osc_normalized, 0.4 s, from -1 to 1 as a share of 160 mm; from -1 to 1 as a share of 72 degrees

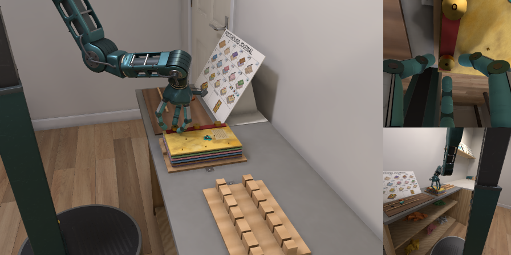R 346 -252 80, -17 4 -99, -62 -78 8, 41, tips 0 -30 152, 25 14 152, -24 14 152. Base. Camera -73 -1148 630, 42 76 -49, 88 -48 0

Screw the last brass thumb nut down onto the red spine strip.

[0.043, -0.010, -0.017, -0.032, -0.113, 0.007, 0.43, 0.000, 0.000, 0.000, 0.000, 0.000, 0.000, -0.007, 0.006, 0.001, 0.000, 0.000, 0.000]
